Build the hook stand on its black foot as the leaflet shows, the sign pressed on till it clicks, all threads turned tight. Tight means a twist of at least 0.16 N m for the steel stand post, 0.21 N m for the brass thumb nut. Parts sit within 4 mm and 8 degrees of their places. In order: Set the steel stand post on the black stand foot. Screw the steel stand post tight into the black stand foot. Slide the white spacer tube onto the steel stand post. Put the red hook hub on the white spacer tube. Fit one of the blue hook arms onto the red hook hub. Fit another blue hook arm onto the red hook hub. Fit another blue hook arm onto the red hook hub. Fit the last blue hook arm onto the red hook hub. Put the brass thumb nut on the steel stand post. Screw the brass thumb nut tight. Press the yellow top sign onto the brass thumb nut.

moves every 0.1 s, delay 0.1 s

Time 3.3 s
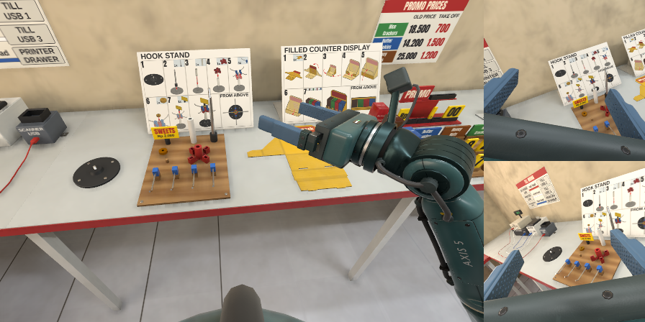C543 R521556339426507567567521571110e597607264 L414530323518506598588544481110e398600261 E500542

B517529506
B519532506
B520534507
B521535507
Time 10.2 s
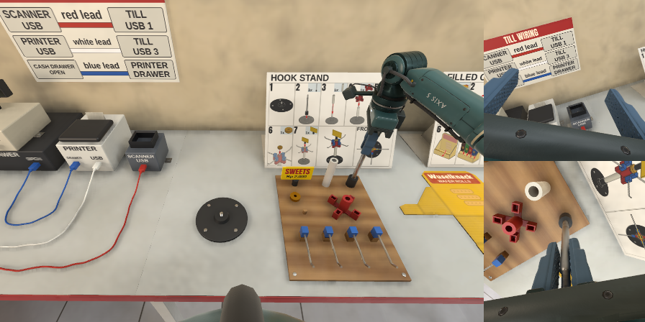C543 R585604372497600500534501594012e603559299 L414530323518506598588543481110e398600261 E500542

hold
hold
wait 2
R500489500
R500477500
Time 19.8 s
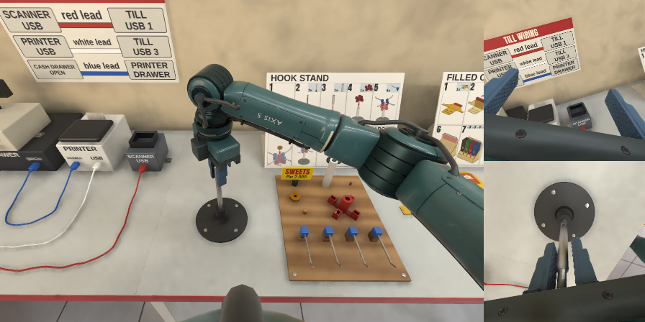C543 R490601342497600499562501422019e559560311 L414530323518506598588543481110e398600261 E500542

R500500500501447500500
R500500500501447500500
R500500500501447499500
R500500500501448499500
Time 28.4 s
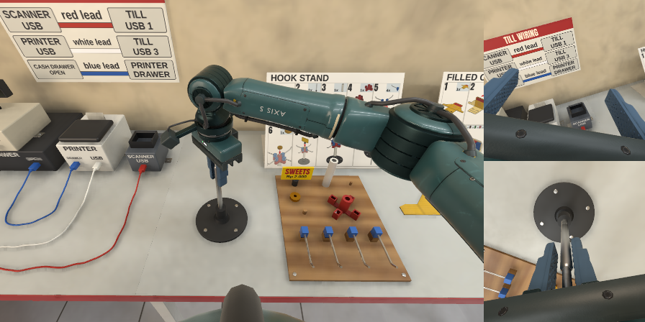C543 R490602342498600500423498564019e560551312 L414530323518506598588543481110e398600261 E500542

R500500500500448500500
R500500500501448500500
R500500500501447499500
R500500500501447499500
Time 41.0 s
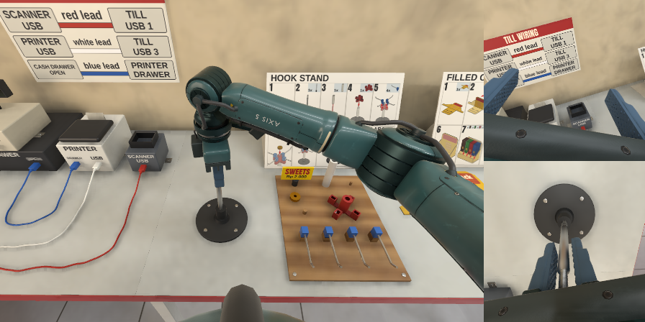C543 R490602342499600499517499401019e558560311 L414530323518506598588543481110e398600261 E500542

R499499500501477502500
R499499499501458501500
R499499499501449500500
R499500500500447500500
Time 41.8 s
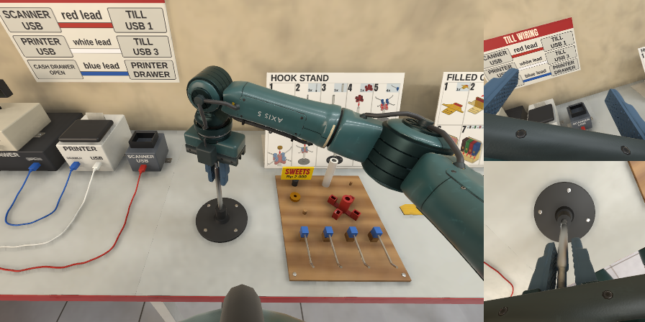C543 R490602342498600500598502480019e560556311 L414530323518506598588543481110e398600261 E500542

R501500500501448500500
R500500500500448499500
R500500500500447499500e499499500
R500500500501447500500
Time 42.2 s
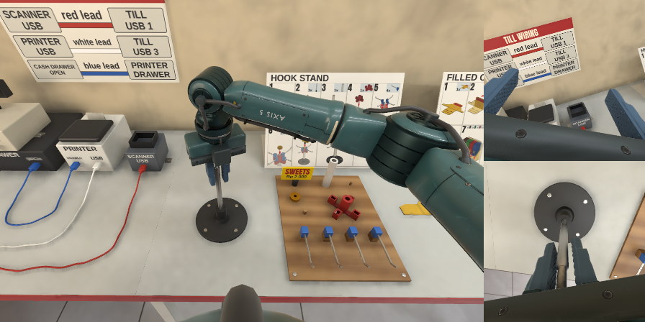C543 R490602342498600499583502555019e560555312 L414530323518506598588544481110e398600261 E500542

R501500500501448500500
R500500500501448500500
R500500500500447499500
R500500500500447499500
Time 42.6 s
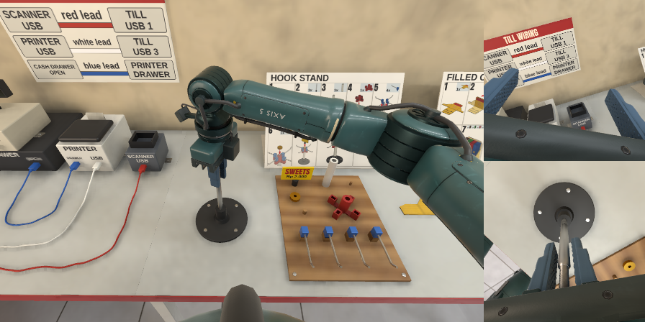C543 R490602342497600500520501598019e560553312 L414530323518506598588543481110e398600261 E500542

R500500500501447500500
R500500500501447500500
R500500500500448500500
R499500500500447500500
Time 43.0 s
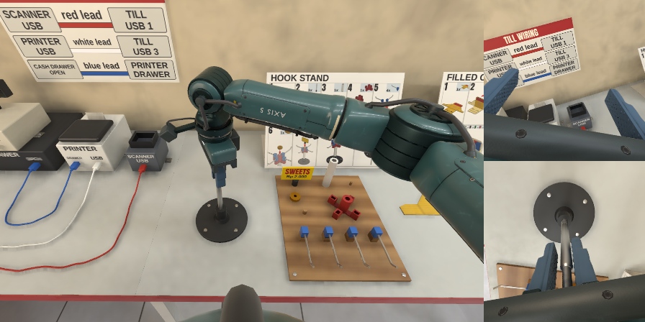C543 R490602342497600500445499583019e560552312 L414530323518506598588544481110e398600261 E500542

R500500500501447500500
R500500500501448499500
R500500500501447499500e498502500
R500500500500447500500
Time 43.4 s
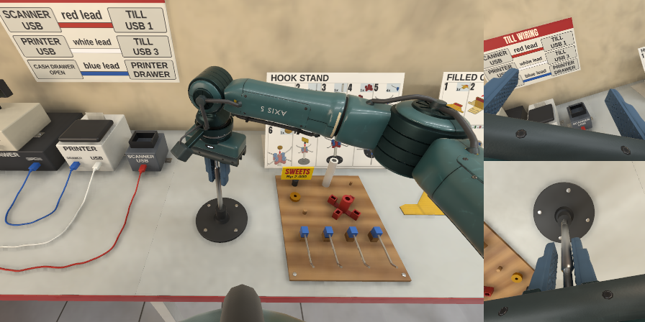C543 R490602342498600500402498519019e560551312 L414530323518506598588544481110e398600261 E500542

R500500500500448500500
R500500500501448499500
R500500500501448499500
R500500500501451500500
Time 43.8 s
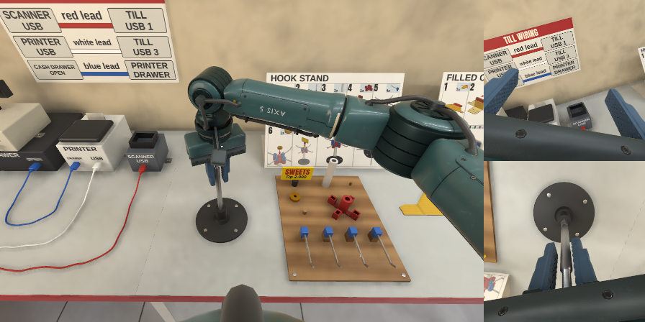C543 R490602342498600500417498445019e560551312 L414530323518506598588543481110e398600261 E500542

R500500500500469500500
R500500500500489500500
R500500500
R500500500500500500481
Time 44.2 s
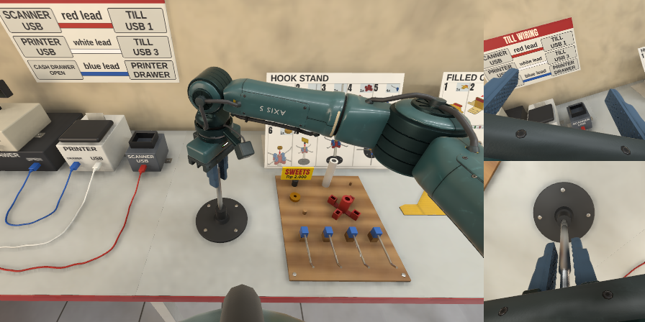C543 R490602342497600500443498418019e561550312 L414530323518506598588543481110e398600261 E500542

hold
R500500500
hold
R500500500500504500500
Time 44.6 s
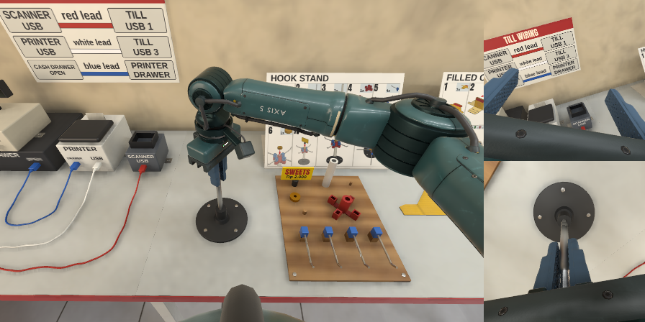C543 R490602342497600500443498418011e561550312 L414530323518506598588543481110e398600261 E500542

R500500500500523500500
R500500500499543500500
R500500500499553500500
R500500500499556501500
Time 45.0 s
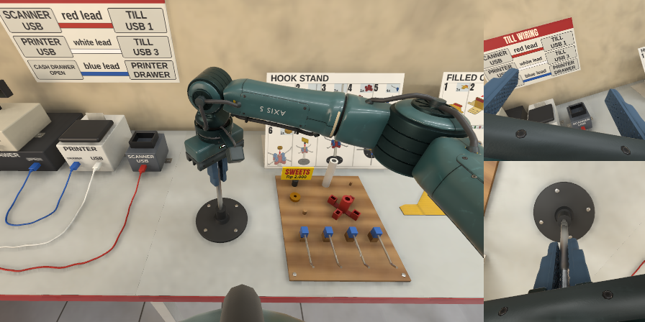C543 R490602342498600500414498449011e560551312 L414530323518506598588543481110e398600261 E500542

R501500500499556501500
R501500500499555501500
R501500500499555502500
R501500500499555502500
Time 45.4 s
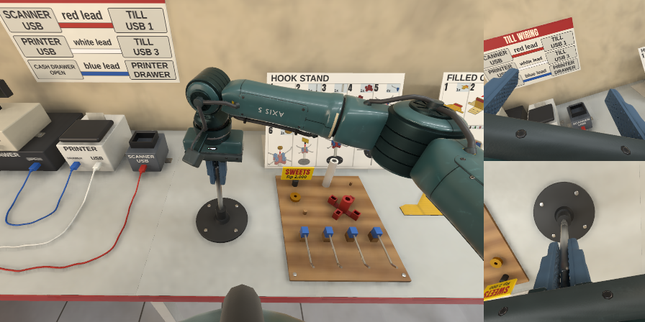C543 R490602342499600500404499528011e560551312 L414530323518506598588543481110e399600261 E500542

R502500500499556502500
R502500500499555502500
R502500500499556503500
R502500500500556503500
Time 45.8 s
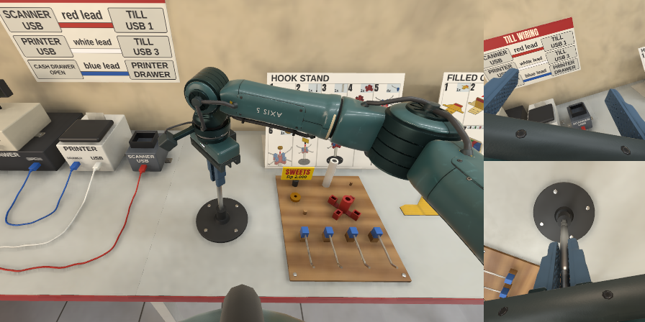C543 R490602342499600500455500589011e559552312 L414530323518507598588543481110e399600260 E500542

R503500500500556502500
R503500499500556501500e504508499
R503500499500555501500
R503500498500555501500
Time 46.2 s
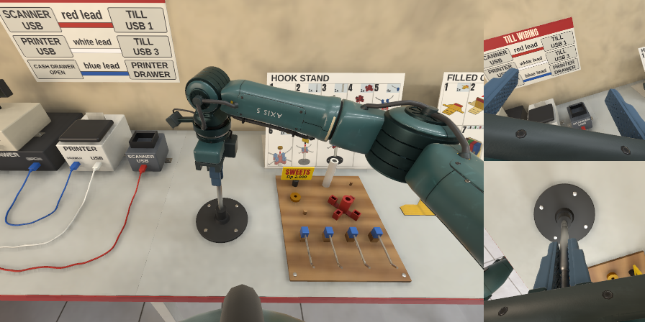C543 R490602342498600499536501593011e559554311 L414530323518507598588543481110e398600260 E500542

R503500498500555501500
R503500498500555501500
R502500497500555501500
R502500497499555501500
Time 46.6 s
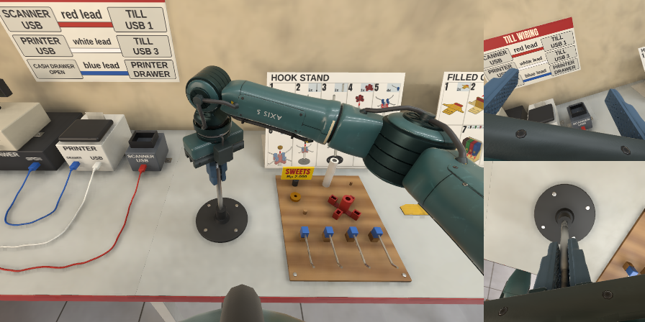C543 R490602342498600500592502538011e559556311 L414530323518507598588543481110e398600260 E500542

R502500497499555501500
R501500497499555502500
R501499497499555502500
R500499497499551502500
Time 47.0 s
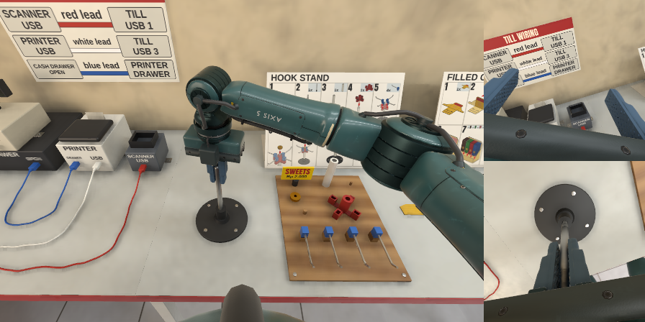C543 R490602342499600500591501459011e559557311 L414530323518507598588543481110e398600260 E500542

R500499497500533502500
R500499497500512502500
R500499498
hold
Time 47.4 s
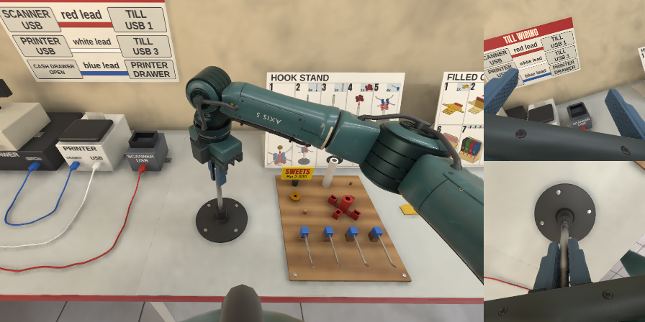C543 R490602342499600500568501427011e559558311 L414530323518507598588543481110e398600260 E500542

R500499498500501502500
R500499498500506502500
R500499498500510502500
R500499498500508502500
hold
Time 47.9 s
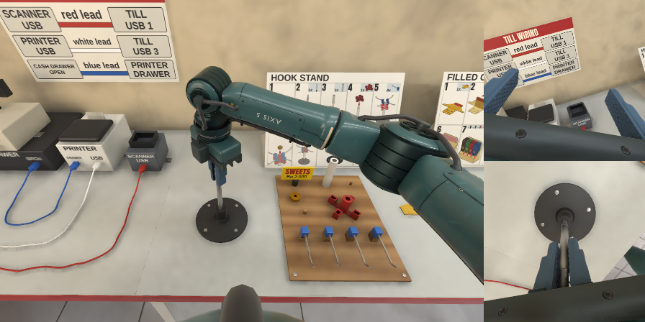C543 R490602342499600500561501421012e559558311 L414530323518507598588543481110e398600261 E500542

hold
R500500499500500500500
hold
hold
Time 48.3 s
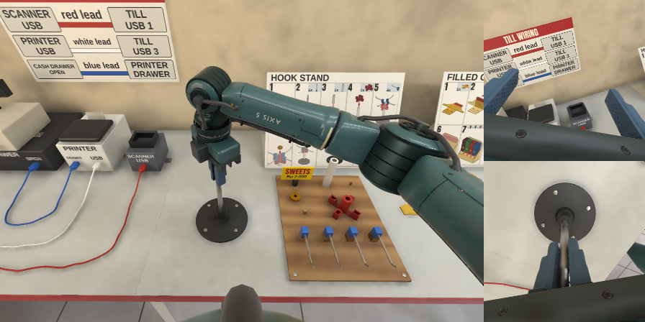C543 R490602342499600500560500420011e558558311 L414530323518506598588543481110e398600261 E500542

hold
R500500500
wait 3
R500500500500500500512
hold
hold
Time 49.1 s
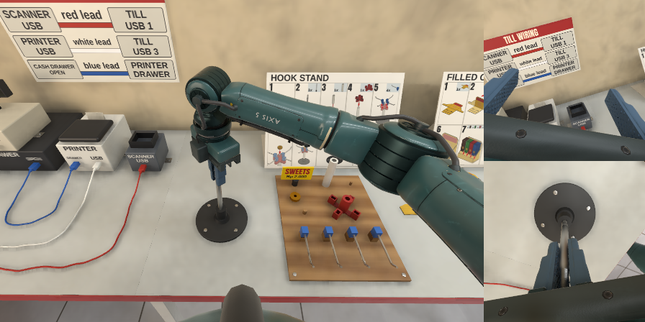C543 R490602342499600499560500420013e558558311 L414530323518506598588543481110e398600261 E500542

hold
hold
hold
R501489499500500501527
R501477499
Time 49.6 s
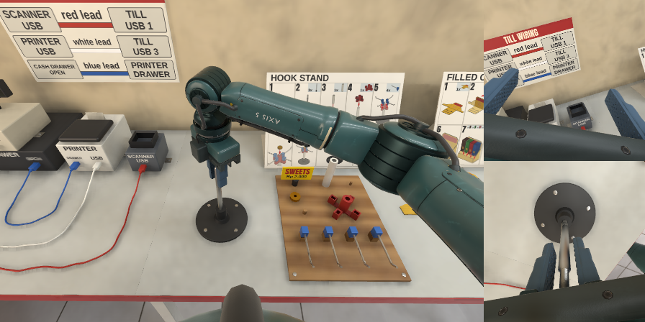C543 R490601342498600499560501420023e559558311 L414530323518506598588543481110e398600261 E500542

R502463499e503475503
R503455500501499500500e503467503
R512457505503493500500e513463502 Le500499500
R522468509506485500500e523470500
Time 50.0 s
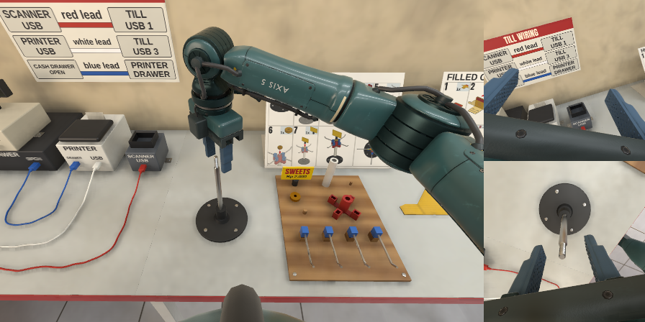C543 R492583343498600502563503423050e561545312 L414530323518506598588543481110e398600261 E500542

R534489514510478500500
R541506518512472499500
R543515519513469499500
R542515519514469499500
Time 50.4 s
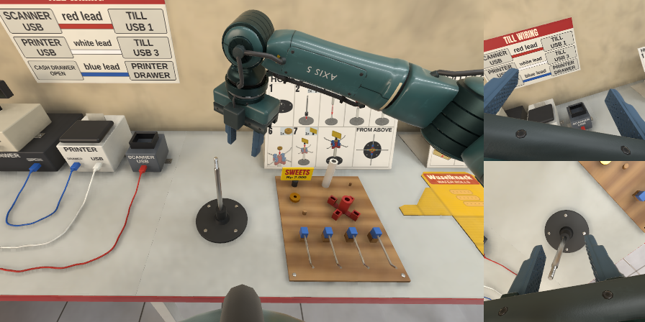C543 R506583349495599516585512449050e574543311 L414531323518506598588543481110e399601260 E500542

R543516518514469499500e550516483
R543516518513469499500e548519479
R544518519513469499500
R544519518513469499500
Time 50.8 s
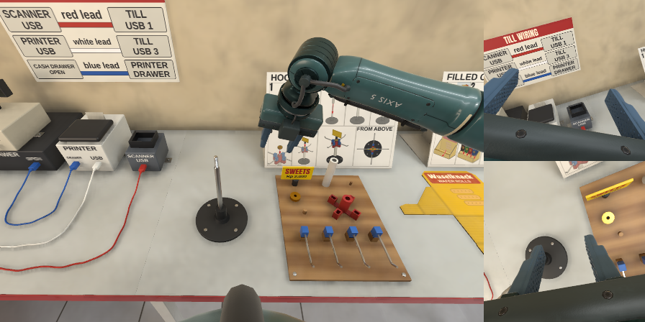C543 R527590358483593533598518501050e601551301 L414530323518506598588544481110e398600261 E500542

R545521518513470499500
R545521518513471500500
R545523517513471500500
R543523516512473499500
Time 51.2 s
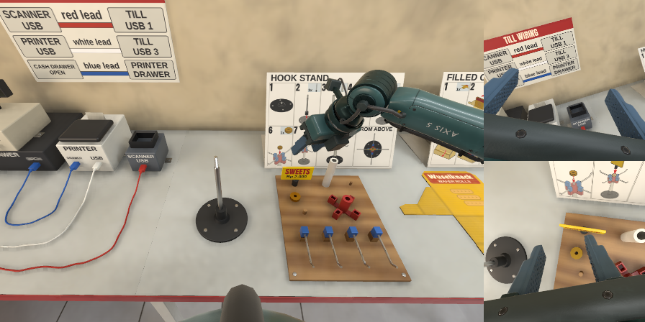C543 R547599366467585541588513546050e616557288 L414530323518506598588544481110e398600261 E500542

R541522515511475499500
R536520514510477500500
R529517511508482500500
R521512508506488499500
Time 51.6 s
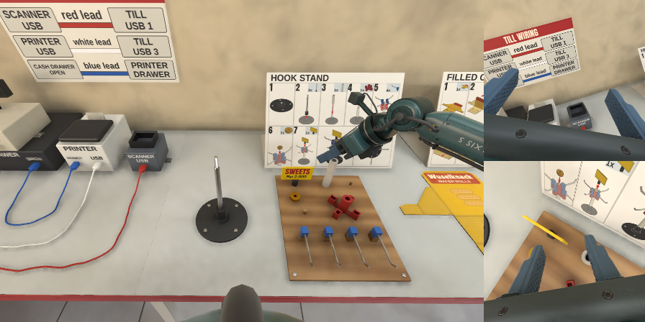C543 R563608372454579540569503572050e620561282 L414530323518506598588544481110e398600261 E500542

R511507504503493499500
hold
hold
hold
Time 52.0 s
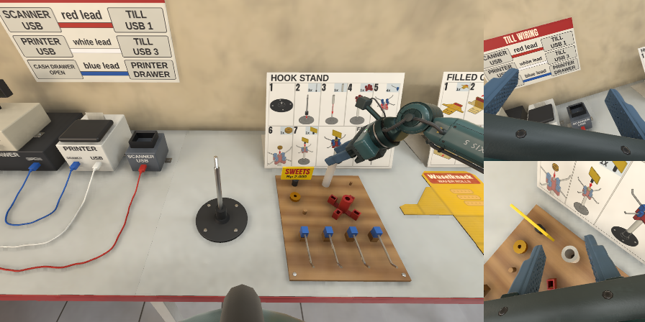C543 R566609373452578540564501576050e620562281 L414530323518506598588543481110e398600261 E500542

R500506502501501500486
R500513504501501501500
R499518503
R499519501
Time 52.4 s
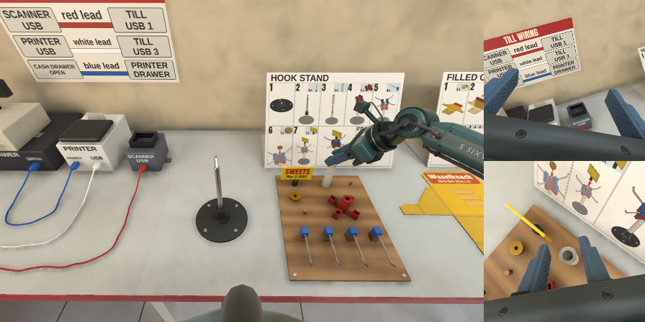C543 R566614374452578541565501576036e620565282 L414530323518506598588543481110e398600261 E500542

R499516500
R500512500
hold
hold
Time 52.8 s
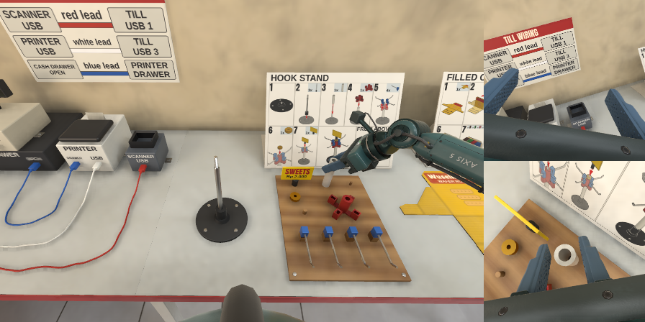C543 R565619374452578541565501576036e619567282 L414530323518506598588544481110e398600261 E500542

R500500500
R500500500500500500464
hold
hold
hold
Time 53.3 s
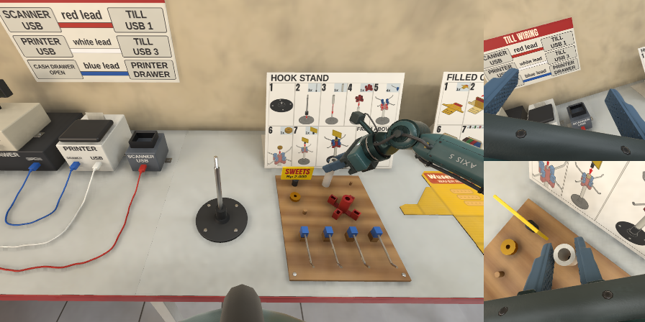C543 R566619374452578541565501576022e619567282 L414530323518506598588544481110e398600261 E500542

hold
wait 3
R500490500
R499478500
R495464497
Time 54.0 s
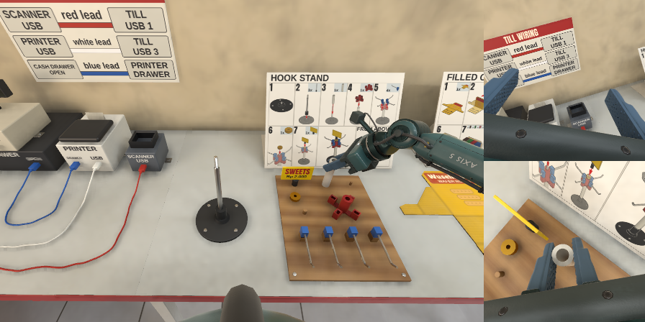C543 R565617374452577541565501576021e619565282 L414530323518507598588544481110e398600261 E500542

R488458493
R477458488500499500500
R466464483
R460466480499498500500
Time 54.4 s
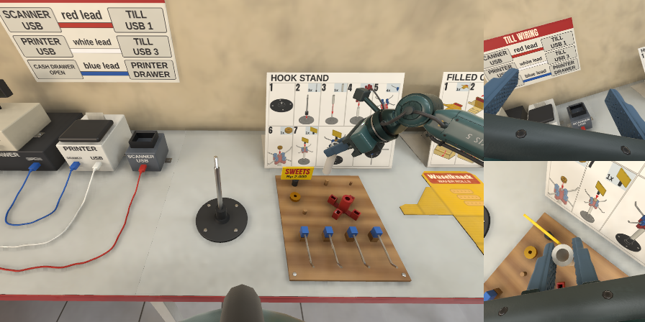C543 R558600370451577540565501576021e621559282 L414530323518506598588544481110e398600261 E500542

R459467480e496487508
R461468480e494486510
R461468480500498500500e492485512
R459467480
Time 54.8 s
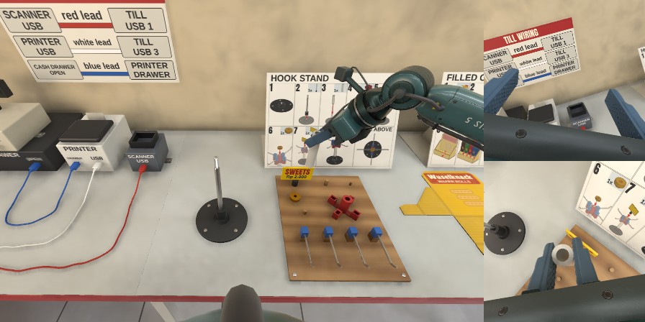C543 R541586361451578539563501578021e618553287 L414530323518506598588543481110e398600261 E500542

R459468480499498501500
R459469479499498501500
R458471479
R457474479500498500500
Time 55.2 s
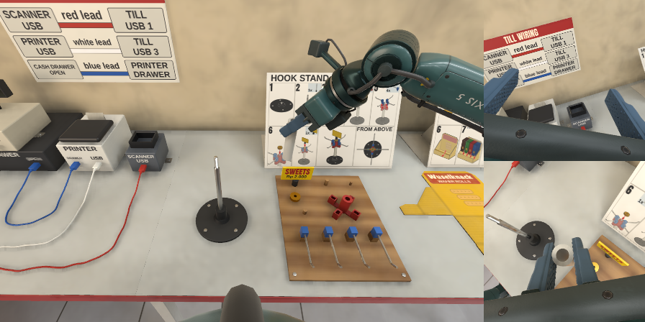C543 R523572352449578536561502579021e611548294 L414530323518506598588544481110e398600261 E500542

R455476478
R456483478500498501500
R459489479
R468495484499499500500
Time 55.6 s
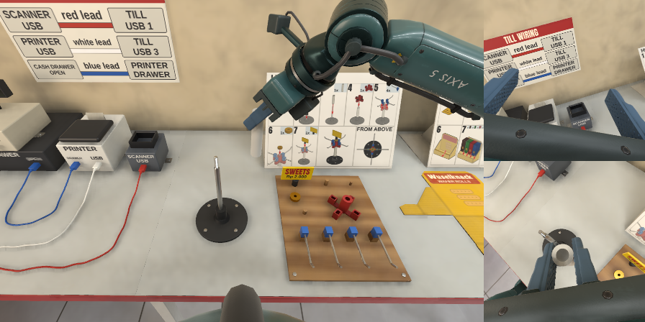C543 R504563343448578535559503581021e599542302 L414530323518506598588543481110e398600261 E500542

R477499489499499500500
R488501494
hold
hold
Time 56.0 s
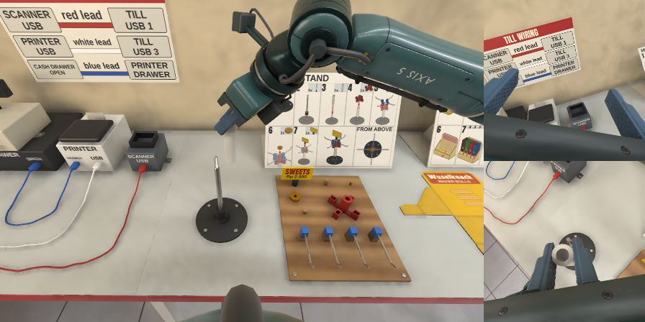C543 R495563338448578534558503581021e595542305 L414530323518506598588543481110e398600261 E500542

hold
R493499506501500500500
R485500511e486495506
R481502513502500499500
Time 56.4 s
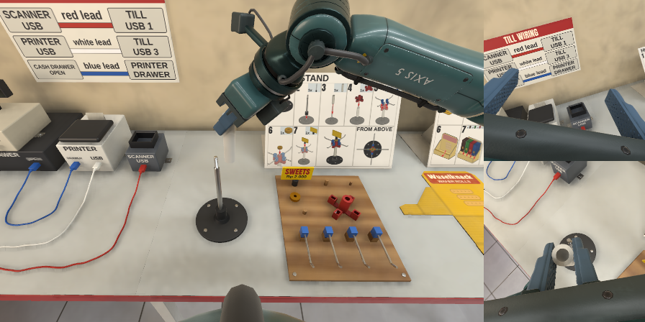C543 R493563340448578534558503582021e591541306 L414530323518506598588544481110e398600261 E500542

R483504512
R490507508
R496512503
R499516501
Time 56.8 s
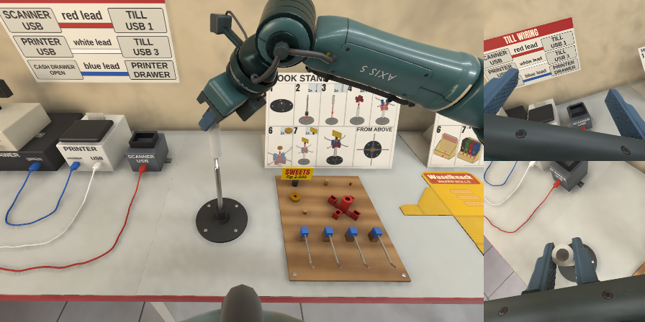C543 R488565344449578535558501581021e587542308 L414530323518506598588543481110e398600261 E500542

R499518500
R500519500
R500520499
R500524499
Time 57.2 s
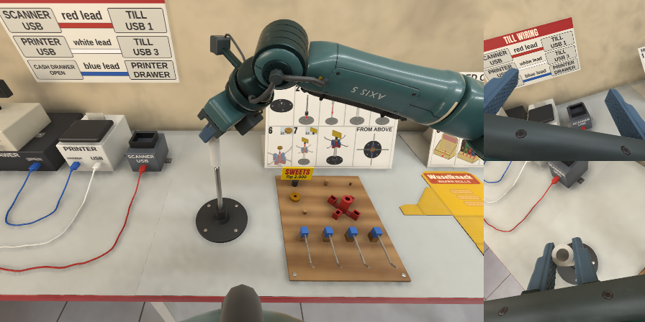C543 R487573344449578535558501581021e588546308 L414530323518506598588543481110e398600261 E500542

R500529499
R499532500
R499535500
R499537500
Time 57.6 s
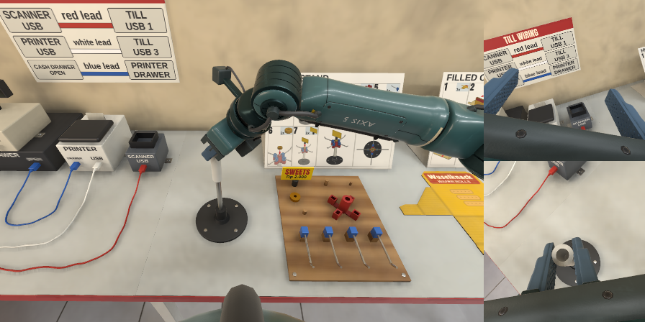C543 R487586344449578536558501581021e588553307 L414530323518506598588543481110e398600261 E500542

R499536499
R499535499500499501500
R499534499e500516497
R498528499
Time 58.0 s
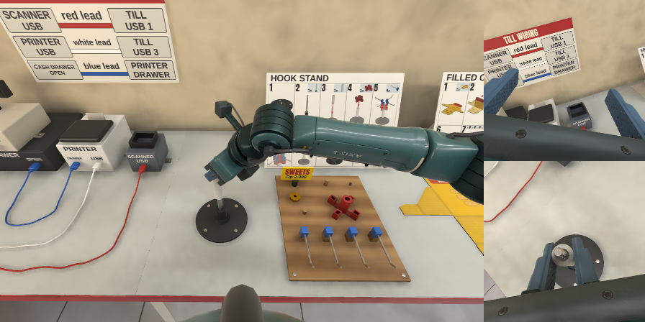C543 R487602344448578536558501582021e588561306 L414530323518506598588544481110e398600261 E500542

R498519499
R498512499
R498508499
R498504499
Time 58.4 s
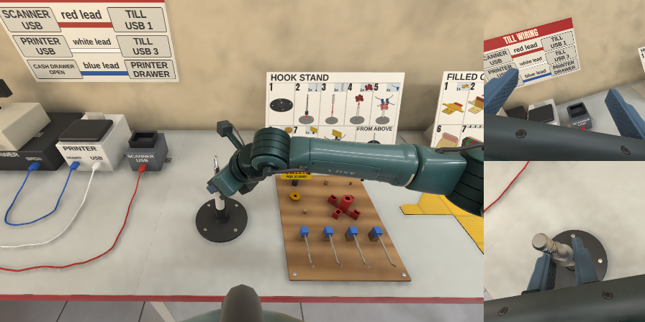C543 R487609344449578536558501582021e588564305 L414530323518506598588544481110e398600261 E500542

hold
hold
R500500500500500500500
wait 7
R500500500500500500514
